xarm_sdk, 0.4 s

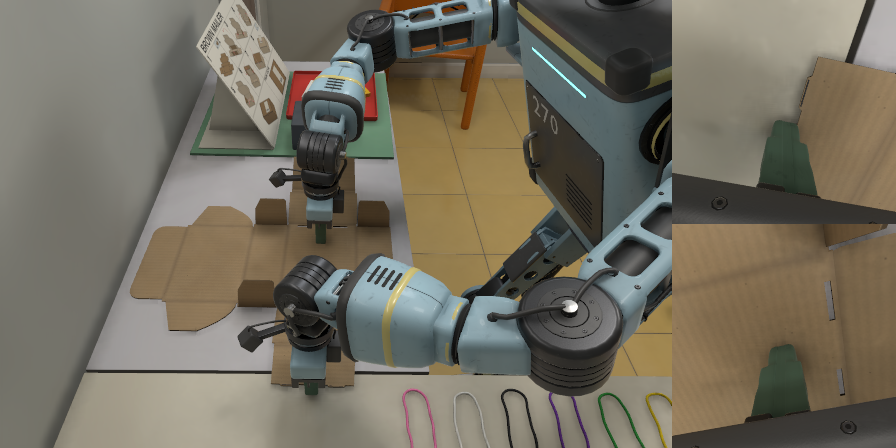R 518 -62 15, 1 0 -100, -19 -98 0, 0. L 583 267 15, 1 9 -100, -18 -98 -9, 0. Base. Camera 623 680 733, -13 -73 -67, -99 17 1
right.set_servo_cartesian([518.0, -61.7, 14.8, 180.0, -0.4, -11.2])
right.set_gripper_position(0)
left.set_servo_cartesian([582.8, 266.8, 14.9, -175.0, 0.0, -10.5])
left.set_gripper_position(0)
base.move(0.0, 0.0, 0.0)

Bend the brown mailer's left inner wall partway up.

right.set_servo_cartesian([517.3, -60.6, 5.8, 180.2, -0.2, -11.2])
left.set_servo_cartesian([581.9, 254.9, 46.8, -182.7, 0.4, -10.9])
